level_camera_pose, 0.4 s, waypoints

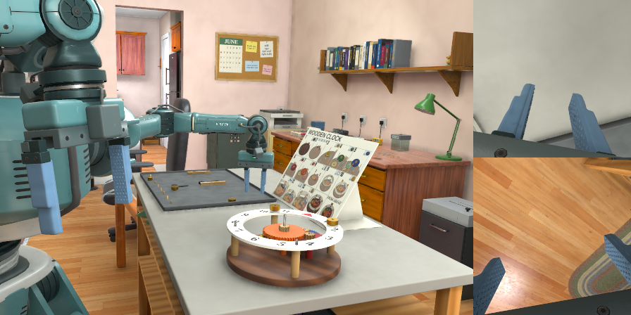R -162 142 454, 12 99 -4, 36 0 93, 110. L 68 331 1295, 0 100 0, -98 0 19, 39. Base. Camera 424, 0 17 98, 100 -3 0
R459536364512599496536500593110 L517583574500600500402500519039 B500500500

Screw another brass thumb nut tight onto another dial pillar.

R459535364 L503587600499600500403500476039
